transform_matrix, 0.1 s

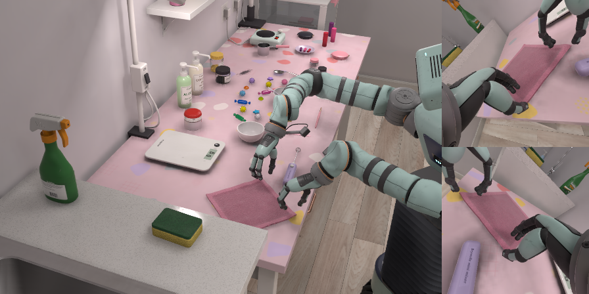R 700 -198 36, 2 14 -99, 95 29 6, 32, tips 12 17 104, 18 62 105, 3 62 105. L 694 -49 36, 3 -13 -99, -97 23 -6, 31, tips 13 -17 104, 18 -62 105, 4 -61 105. Camera 1295 818 917, -34 -76 -56, -92 40 1
right matrix: -0.299 0.954 0.020 0.700 0.945 0.293 0.143 -0.198 0.130 0.062 -0.990 0.036; gripper: 0.032; thumb: 0.012 0.017 0.104; index: 0.018 0.062 0.105; middle: 0.003 0.062 0.105
left matrix: -0.233 -0.972 0.033 0.694 -0.965 0.227 -0.131 -0.049 0.120 -0.062 -0.991 0.036; gripper: 0.031; thumb: 0.013 -0.017 0.104; index: 0.018 -0.062 0.105; middle: 0.004 -0.061 0.105

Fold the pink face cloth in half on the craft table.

right matrix: -0.301 0.953 0.021 0.700 0.944 0.294 0.149 -0.195 0.136 0.065 -0.989 0.018; thumb: 0.013 0.017 0.104; index: 0.018 0.061 0.105; middle: 0.003 0.061 0.105
left matrix: -0.235 -0.972 0.027 0.694 -0.962 0.228 -0.147 -0.054 0.137 -0.061 -0.989 0.018; middle: 0.004 -0.061 0.106
